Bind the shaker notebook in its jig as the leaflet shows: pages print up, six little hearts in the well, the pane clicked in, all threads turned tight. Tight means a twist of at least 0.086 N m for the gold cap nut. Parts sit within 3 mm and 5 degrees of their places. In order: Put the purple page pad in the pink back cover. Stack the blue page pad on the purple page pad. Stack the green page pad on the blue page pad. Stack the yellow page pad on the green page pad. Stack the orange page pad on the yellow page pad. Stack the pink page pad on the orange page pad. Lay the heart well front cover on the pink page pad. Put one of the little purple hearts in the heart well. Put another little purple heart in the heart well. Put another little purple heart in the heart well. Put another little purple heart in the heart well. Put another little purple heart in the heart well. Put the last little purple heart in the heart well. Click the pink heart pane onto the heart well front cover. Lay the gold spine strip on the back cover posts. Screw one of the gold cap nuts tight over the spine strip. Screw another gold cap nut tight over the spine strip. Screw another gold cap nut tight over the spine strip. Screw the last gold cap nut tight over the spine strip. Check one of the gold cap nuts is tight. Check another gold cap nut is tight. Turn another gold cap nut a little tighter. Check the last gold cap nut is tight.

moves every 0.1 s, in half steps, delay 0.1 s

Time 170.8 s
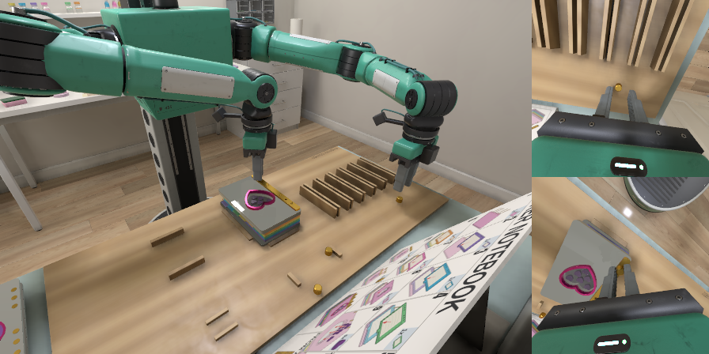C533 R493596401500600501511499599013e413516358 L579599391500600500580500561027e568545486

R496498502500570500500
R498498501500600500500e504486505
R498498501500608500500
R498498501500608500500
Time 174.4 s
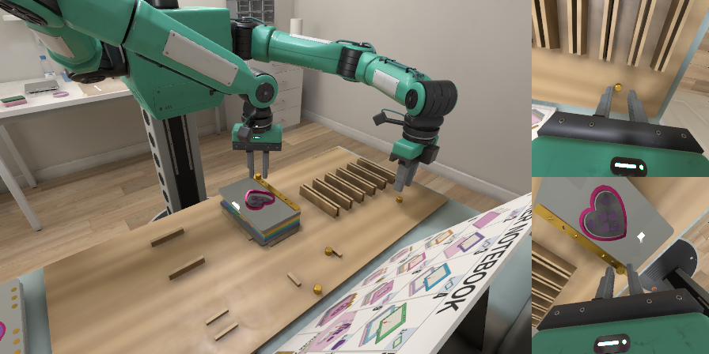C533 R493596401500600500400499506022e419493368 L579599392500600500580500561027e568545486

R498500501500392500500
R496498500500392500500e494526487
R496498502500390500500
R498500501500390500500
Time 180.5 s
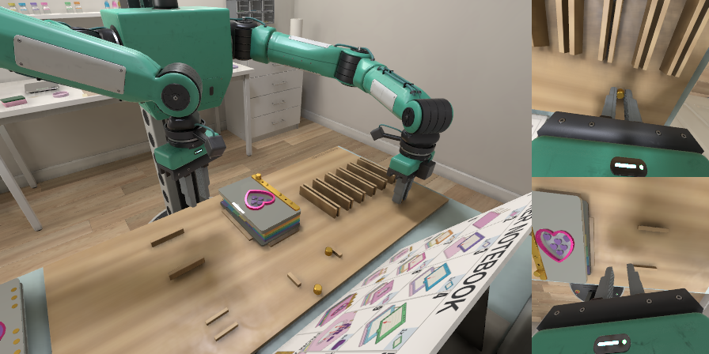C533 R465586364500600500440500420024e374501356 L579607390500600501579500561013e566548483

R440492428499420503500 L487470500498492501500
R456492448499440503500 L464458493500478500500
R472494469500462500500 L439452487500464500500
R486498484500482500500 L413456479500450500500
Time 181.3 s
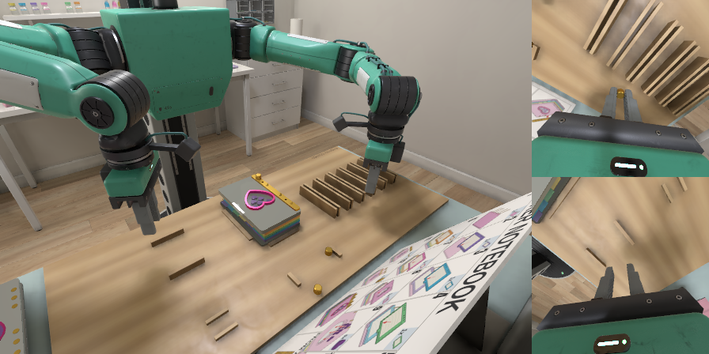C533 R449585344500600500511500401024e359506356 L554594384500600500539500592013e564543478

L389478474499436503500e468502451
L391482473498438501500e465500448
L389486474500440500500
L401494477500444500500
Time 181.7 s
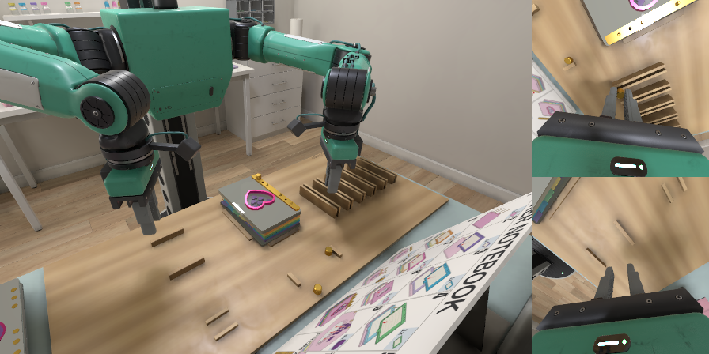C533 R449585344500600500511500401024e359506356 L529590378500600500492500600013e558543468

L416502481498452501500
L447508489498470501500
L474510497500486500500
L492506502501494502500
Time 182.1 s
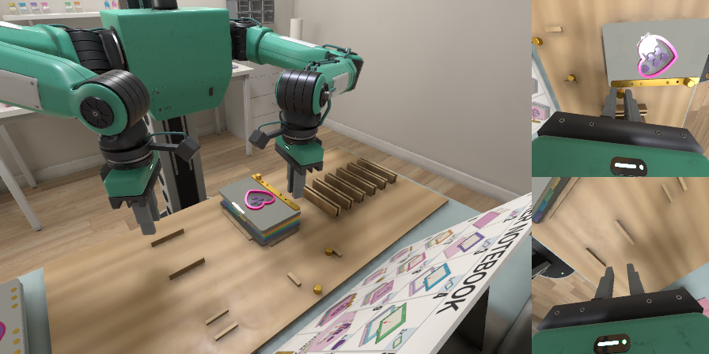C533 R449585344500600500511500401024e359506356 L511590373500600500459500591013e550545459

L497500503
hold
hold
hold
hold
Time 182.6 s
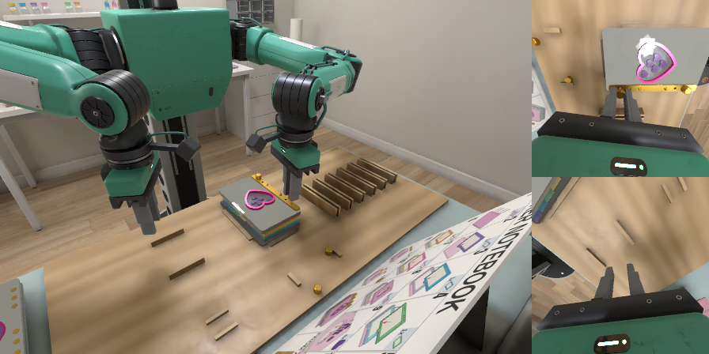C533 R449585344500600500511500401024e359506356 L510591373499600500457500590013e550546459

R502500504 L503498503
L504498505
R502498504
hold
hold
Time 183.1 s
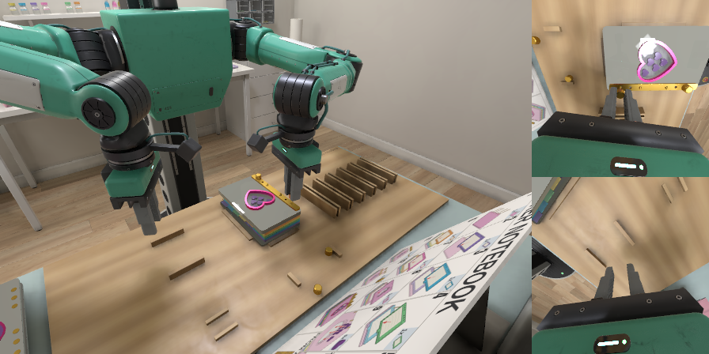C533 R450585344500600500511500401024e359507356 L510591373499600500457500590013e550546459

hold
L499506503
L499512503500498500500
L499514503
L500512504
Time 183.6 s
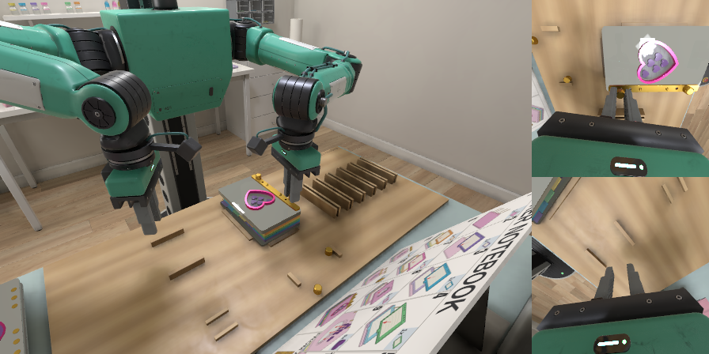C533 R450585344500600500511500401024e359507356 L510593373499600500456499590013e550547459

L500510504
L499508503
L499504503
hold
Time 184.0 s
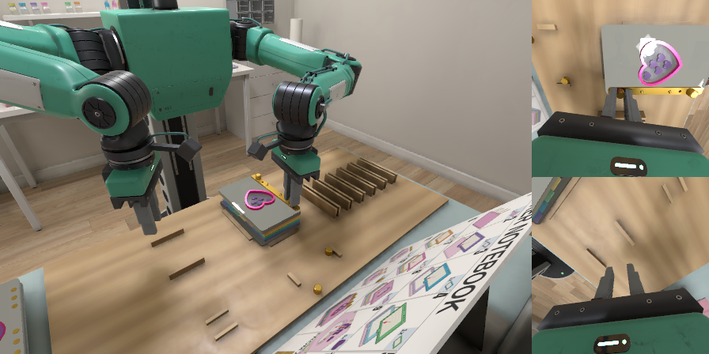C533 R450585344500600500511500401024e359507356 L510595374500600500456500590013e550548459

hold
hold
L499502503500508500500
L499502503500546500500e499490498
L499500503500588500500
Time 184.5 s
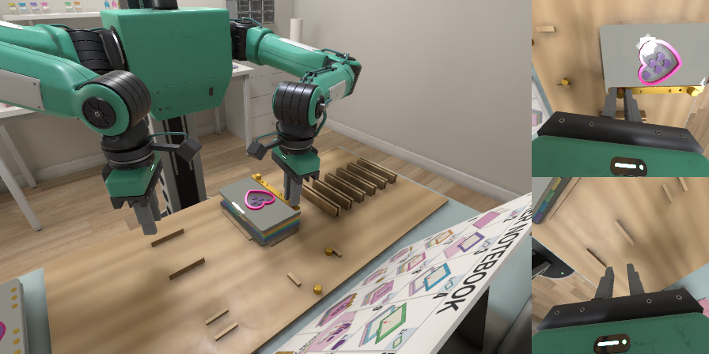C533 R450585344500600500511500401024e359507356 L510595374500600500462500593013e550548459

L499500503500606500500
L499500503500608500500
L499500503500610500500
L499500503500610500500e499490498
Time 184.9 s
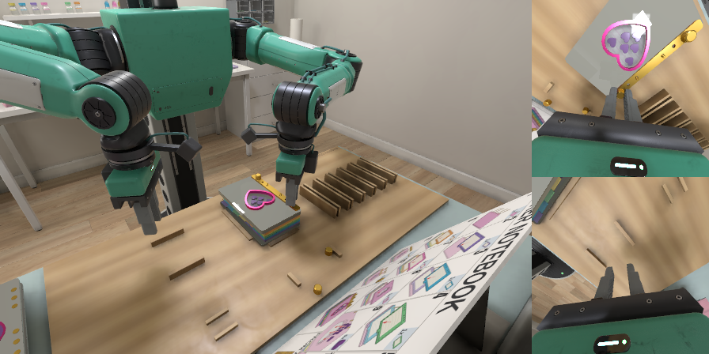C533 R450585344500600500511500401024e359506356 L510595374500600500530500595013e550546459

L499500503500610500500
L499500503498608501500
L498500501498608501500
L498500501500610500500e499490498
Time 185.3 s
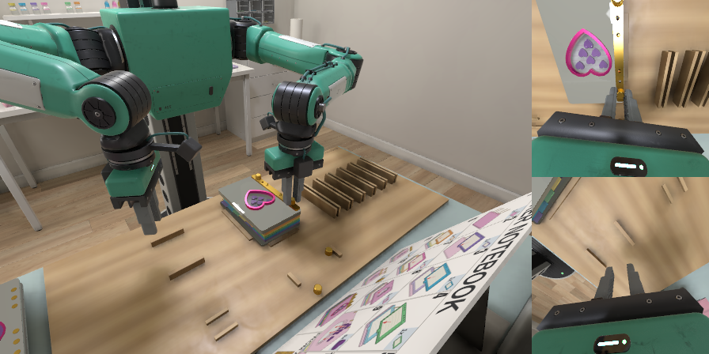C533 R450585344500600500511500401024e359506356 L510595374500600500595500532013e550544459

L498500501500610500500
L499500503501608502500
L499500503501608502500
L496500502500610500500e496496495
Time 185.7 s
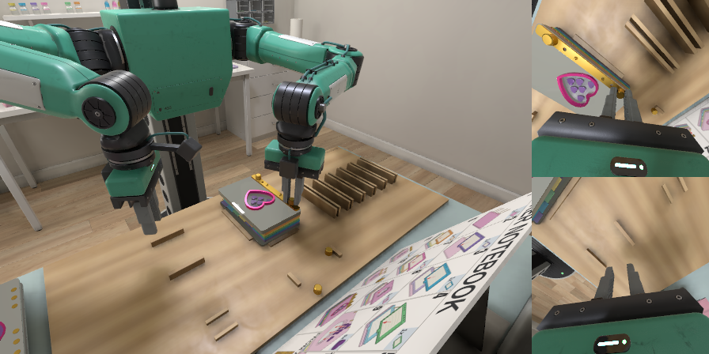C533 R450585344500600500511500401024e359507356 L510595374500600500587500450013e551542459

L496500502498608501500
L496500502498608501500
L497500503500608500500e499494498
Re506498499 L497500503500608500500
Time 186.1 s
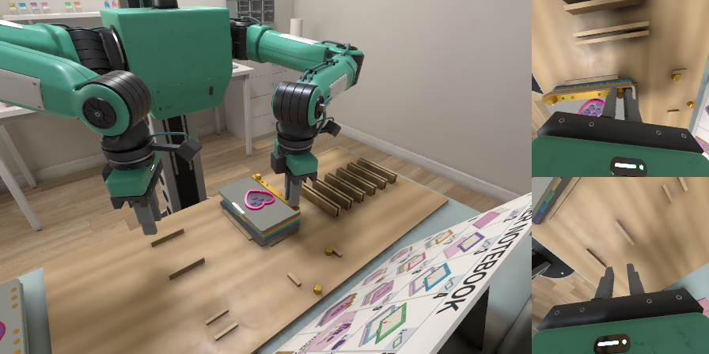C533 R450585344500600500511500401024e359506356 L511595374500600500531500405013e551542459

L497500503501608502500
L497500503501608502500
L497500503500610500500
L497500503500610500500
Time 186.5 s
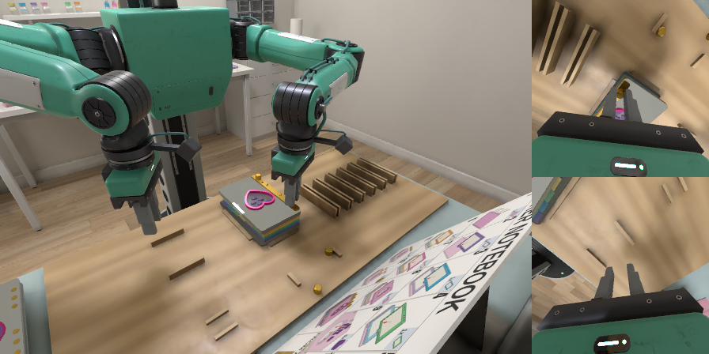C533 R450585344500600500511500401024e359506356 L511595373500600500451500413013e551540459

L497500503501610502500e497500499
L497500503501602502500
L497500503500562500500
L497498503498522501500
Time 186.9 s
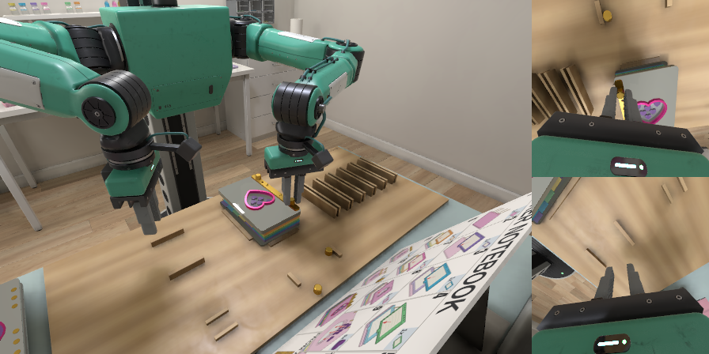C533 R449585344500600500511500401024e359505356 L510595373500600500402501481013e550539459

hold
L497498503501500502500
hold
hold
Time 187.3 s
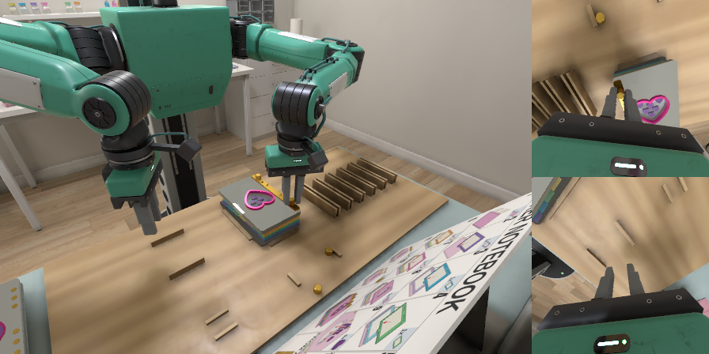C533 R450585344500600500511500401024e359505356 L510595373500600500401500486013e551540459

L497500503500498500510
L497500503500498500509
hold
hold
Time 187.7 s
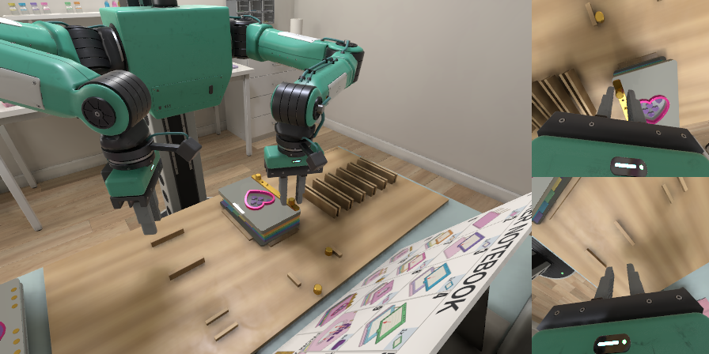C533 R449585344500600500511500401024e359505356 L510595374500600500401501485022e550540459

L502496504500492500500
L502496504500454500500
L501498502498412501500
L499500503500396500500e497508499
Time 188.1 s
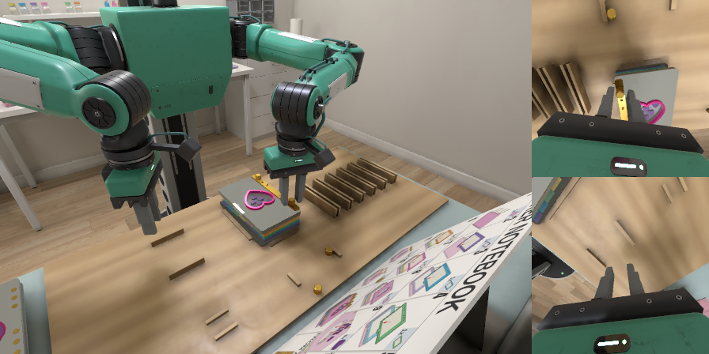C533 R450585344500600500511500401024e359505356 L510595373500600500408500461022e550540459

L500498504500392500500
L501496502500392500500e496504495
L501498502500392500500
L499498503500390500500e496506495
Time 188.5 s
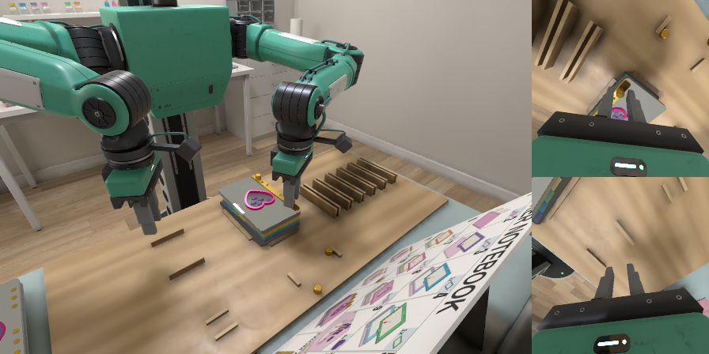C533 R450585344500600500511500401024e359505356 L510595373500600500466500406022e550541459

L500500504500392500500
L502498504500392500500
L501498502500390500500e496506495
L499498503502390499500
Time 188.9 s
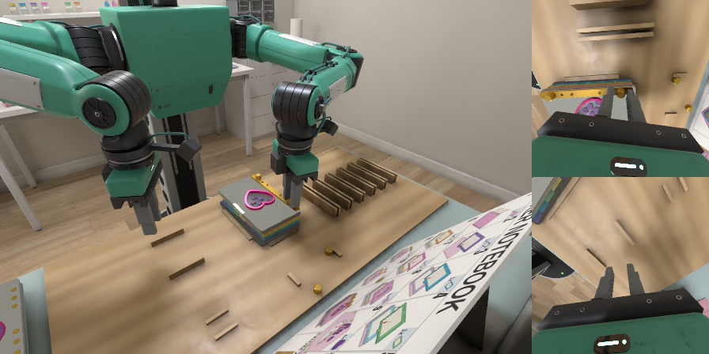C533 R450585344500600500511500401024e359505356 L510595374500600500547500412022e550543459

L499498503500390500500
L502500504500392500500e497508497
L502498504500390500500
L501498502500392500500
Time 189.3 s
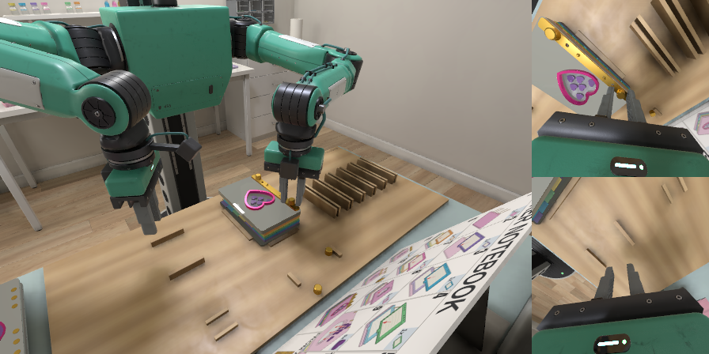C533 R450585344500600500511500401024e359505356 L510595374500600500597500477022e550544459

L499500503500392500500e497508497
L499498503500394500500
L502496504500394500500
L502498504500390500500e497508497
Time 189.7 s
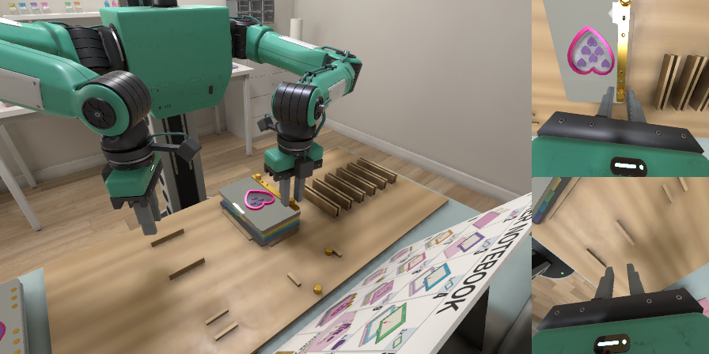C533 R450585344500600500511500401024e359505356 L510595373500600500583500556022e550546459

L502500504500392500500
L499498503500392500500
L499498503500390500500e494512496
L501498502500390500500
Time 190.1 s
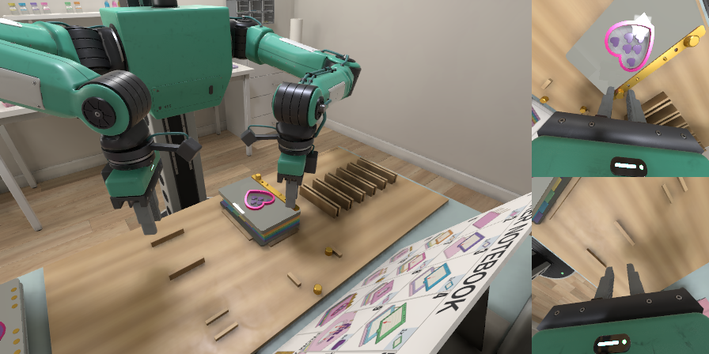C533 R450585344500600500511500401024e359505356 L510595374500600500514500599022e549549459

L502498504500400500500
L500498504500438500500
hold
hold
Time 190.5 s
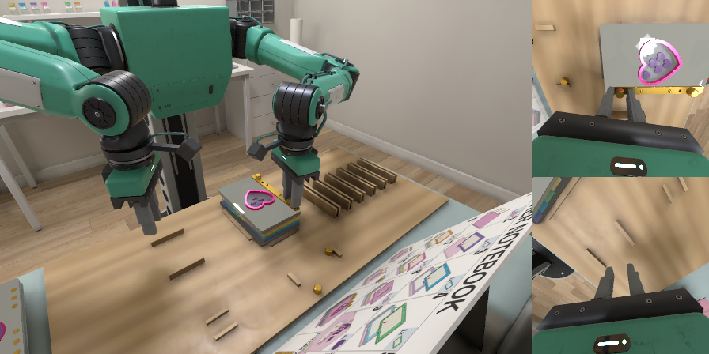C533 R450585344500600500511500401024e359505356 L510595374499600500456499590022e549551459

hold
L501498502500500500478
hold
hold
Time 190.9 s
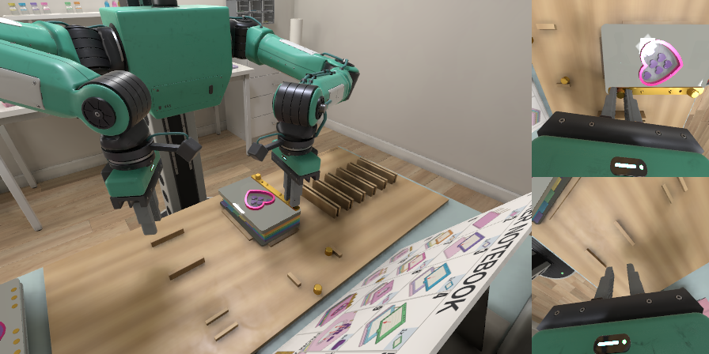C533 R450585344500600500511500401024e359505356 L510595373500600500456500590014e549551459

hold
L500498504500526500500e501488497
L500498504500570500500
L499498503500600500500
L499498503500606500500
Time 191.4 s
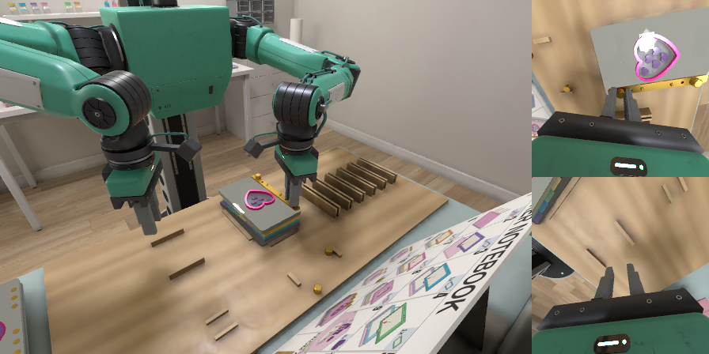C533 R450585344500600500511500401024e359505356 L510595374500600501480499598014e549549459

L499498503498606501500
L499498503498608501500e502488499
L499498503500608500500
L499498503500610500500
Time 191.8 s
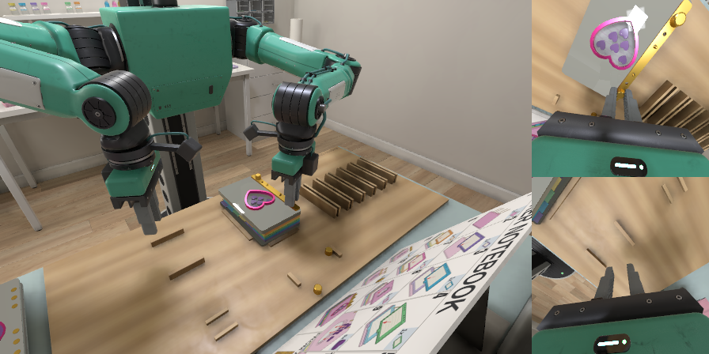C533 R450585344500600500511500401024e359505356 L510595374500600500558500581014e550547459

L499498503500608500500
L499498503500608500500e499490498
L499498503501610502500
L499498503501610502500
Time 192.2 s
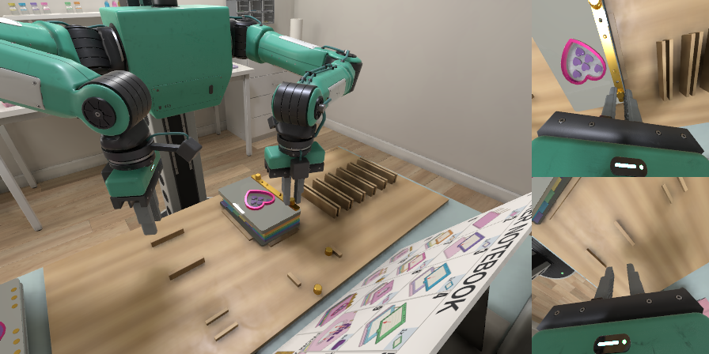C533 R450585344500600500511500401024e359505356 L510595374500600500599500511014e550545459

L499498503498610501500e501488497
L499498503498610501500
L499496503500608500500
L499496503500608500500
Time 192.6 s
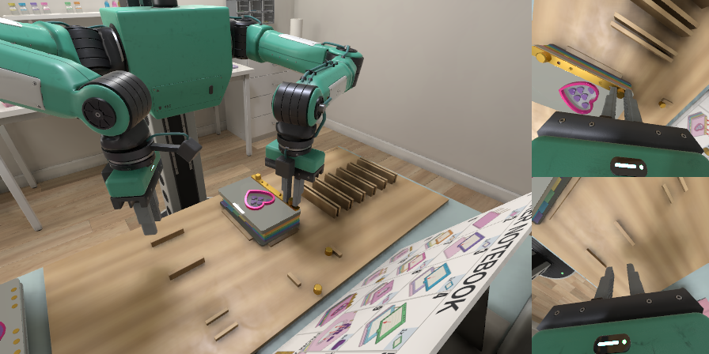C533 R450585344500600500511500401024e359505356 L510595374500600500574500433014e550543459

L499496503500608500500
L499496503500608500500e499490498
L499496503501610502500
L499496503501610502500
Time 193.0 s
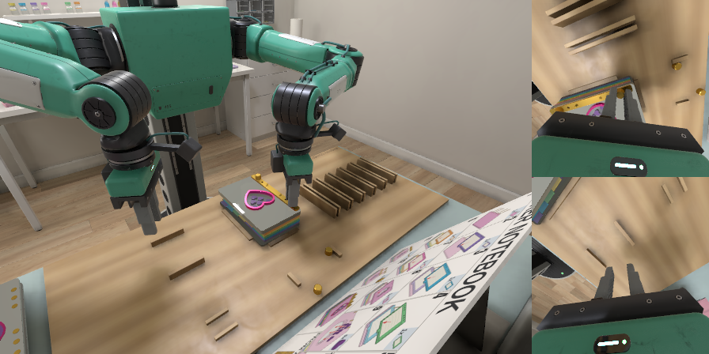C533 R450585344500600500511500401024e359505356 L510595374500600500512500401014e550542459

L499496503498610501500
L499496503498608501500e500492500
L499496503498608501500
L499496503500608500500
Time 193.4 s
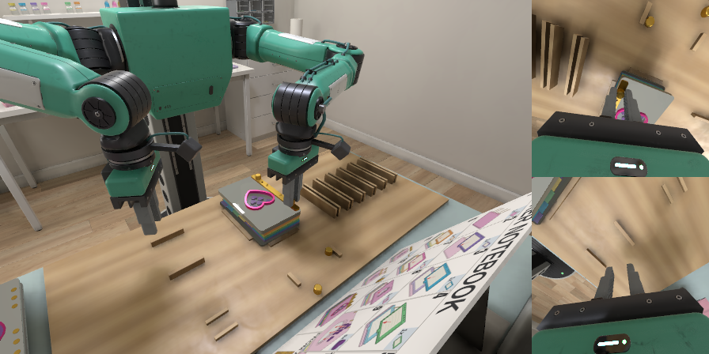C533 R450585344500600500511500401024e359505356 L510595373500600500426500433014e550540459

L499496503500584500500
L500496504500538500500
hold
hold
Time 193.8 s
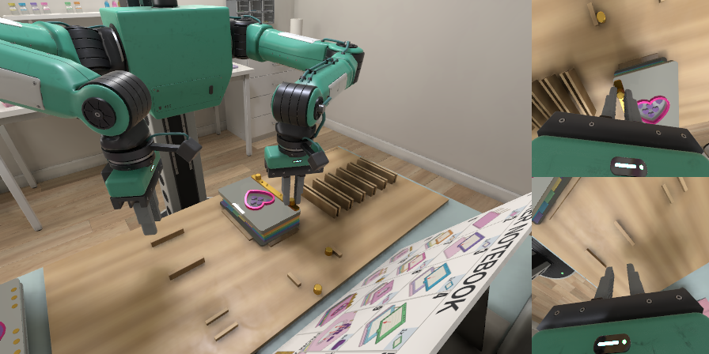C533 R450585344500600500511500401024e359505356 L510595373500600500401500485014e550540459

L499496503500500500510
L499496503500500500508
hold
hold
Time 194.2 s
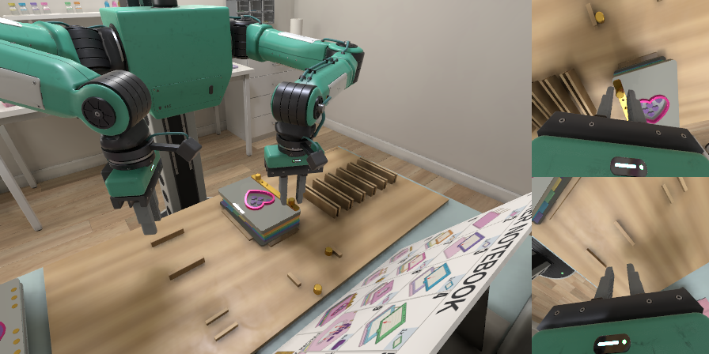C533 R449585344500600500511500401024e359505356 L510595374500600500401500485021e550540459

L502500504500492500500
L502500504500454500500e500498500
L499498503500412500500
L499496503500394500500
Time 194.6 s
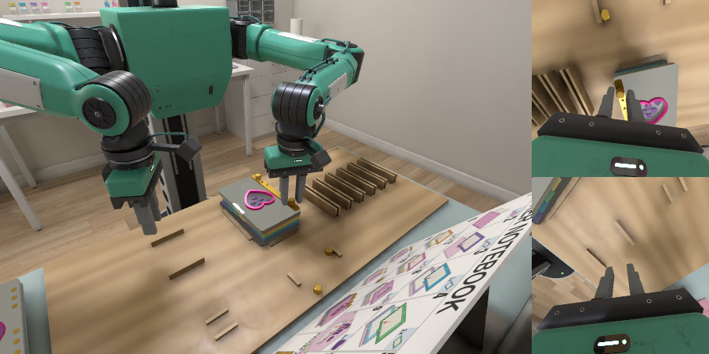C533 R450585344500600500511500401024e359506356 L510595374500600501402500478022e551540459

L501496502500392500500
L502498504500392500500e497506497
L499500503500392500500
L499500503499390498500
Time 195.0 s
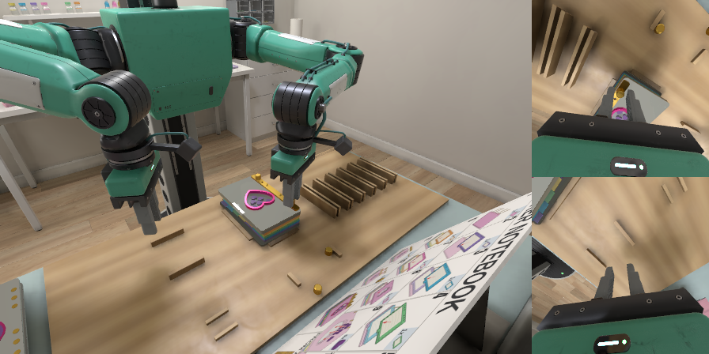C533 R450585344500600500511500401024e359505356 L510595374500600501456501410022e550541459

L501500502499390498500e496506495
L501496502500392500500
L502498504500390500500
L500500504500392500500e497508497
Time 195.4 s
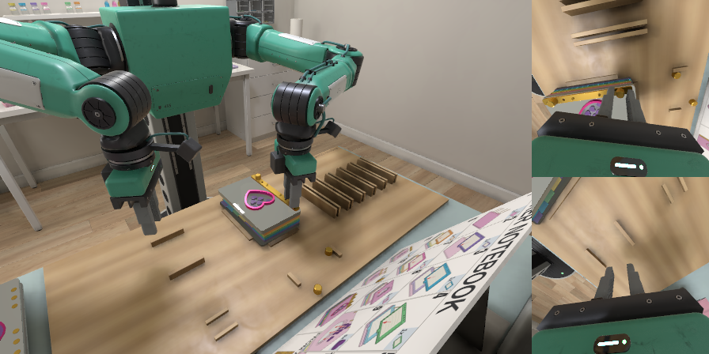C533 R450585344500600500511500401024e359505356 L510595373500600500528500404022e550543459

L500498504500390500500
L501496502500392500500e496506495
L501498502500390500500
L501498502500392500500e497506497
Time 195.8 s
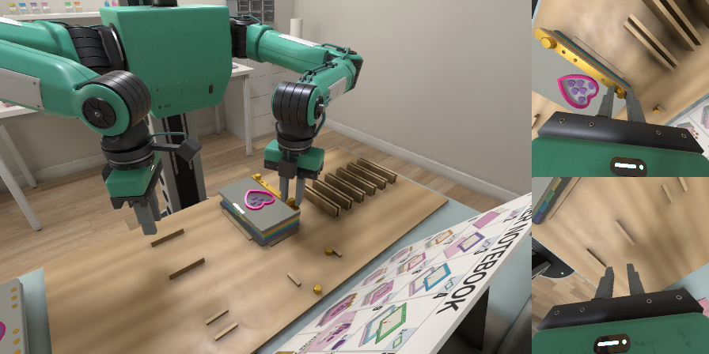C533 R450585344500600500511500401024e359505356 L510595374500600500590500457022e550544459

L500498504500392500500
L500498504500392500500
L499500503500390500500e497508499
L501500502500390500500
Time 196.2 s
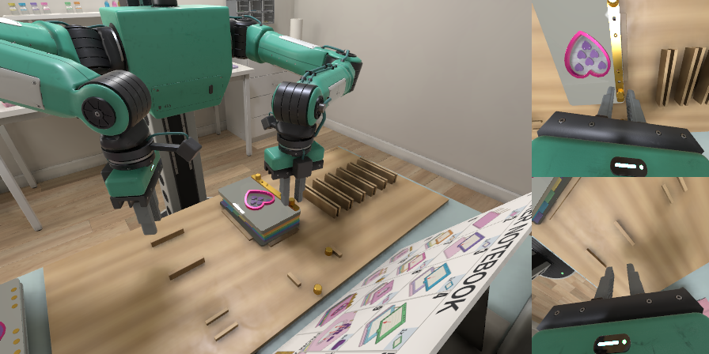C533 R450585344500600500511500401024e359505356 L510595374500600500588500547022e550546459

L501498502500392500500
L502498504500392500500
L502498504500392500500e497506497
L500498504500390500500
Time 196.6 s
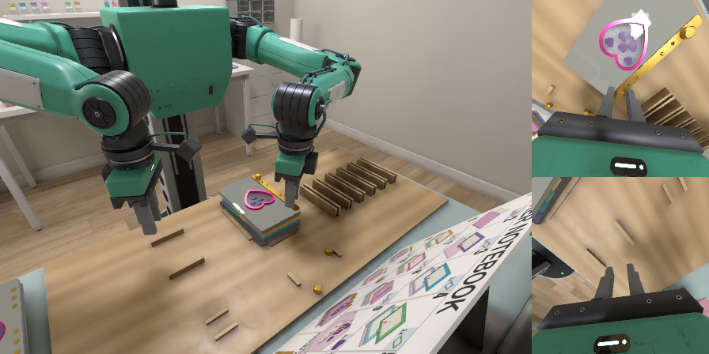C533 R450585344500600500511500401024e359505356 L510595374500600500524500597022e549548459

L499498503499398498500
L501500502500438500500
L501498502500480500500
hold
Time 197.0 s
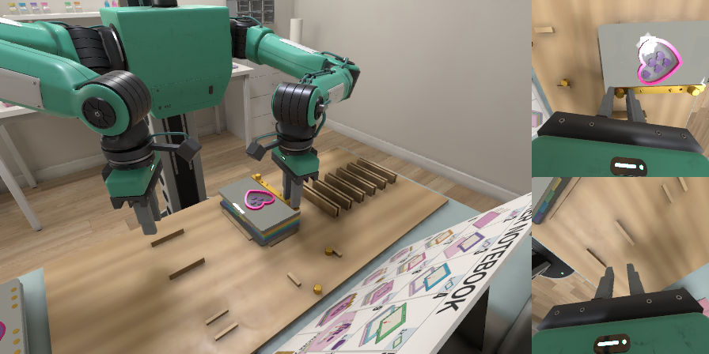C533 R450585344500600500511500401024e359505356 L510595374500600500457500590022e549550459

hold
L499498503500500500478
hold
hold
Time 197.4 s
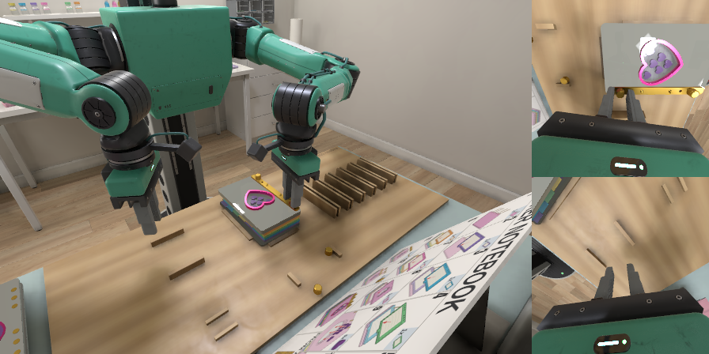C533 R450585344500600500511500401024e359505356 L510595374500600500456500590022e549550459

hold
L500498504500508500500
L500498504498548501500
L499498503498588501500
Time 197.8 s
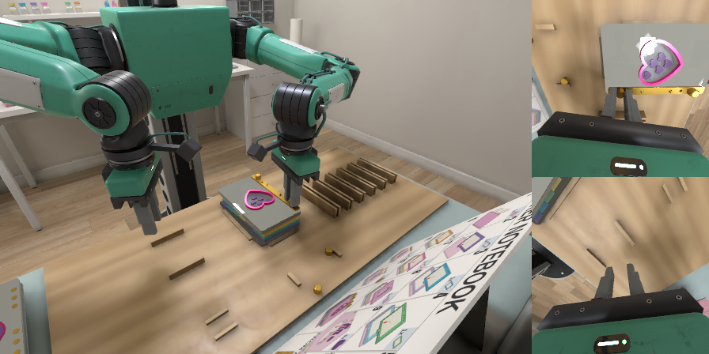C533 R450585344500600500511500401024e359505356 L510595374500600501458500591013e549550459

L499498503500606500500e502484499
L499498503500610500500
L500498504500608500500
L500498504500608500500
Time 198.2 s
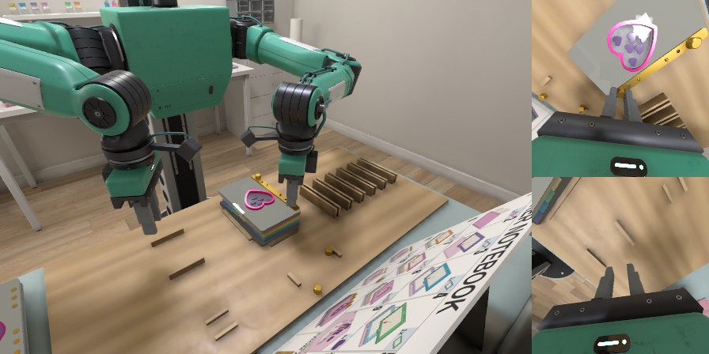C533 R450585344500600500511500401024e359505356 L510595373500600500521500598013e550548459

L500498504500608500500e497490495
L499498503500610500500
L500498504500610500500
L500498504500608500500e500488496
